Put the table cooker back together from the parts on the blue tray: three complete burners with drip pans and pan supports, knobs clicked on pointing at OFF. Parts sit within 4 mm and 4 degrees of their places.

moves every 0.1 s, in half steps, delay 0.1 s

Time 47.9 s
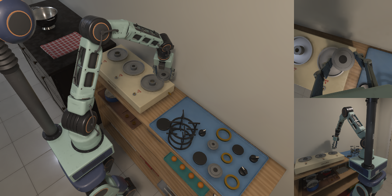C549 R525703479507596528595501470082e455596414

R423494573502512499500
R422496572501512502500
R425498573500512500500e450514531
R423502573502510499500
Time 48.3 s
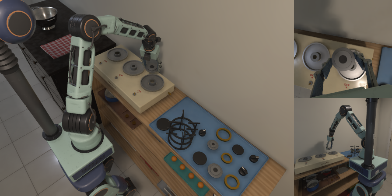C549 R508702495510596527592502461082e445598420

R421502574502510499500
R422502572501512502500
R424504571501512502500
R423506573502510499500
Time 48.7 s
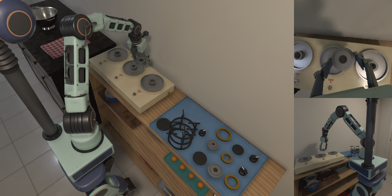C549 R491702511512596526588502453082e435603427

R421506574502510499500e452540539
R421508574502510499500
R423508573503510501500
R425510573503510501500
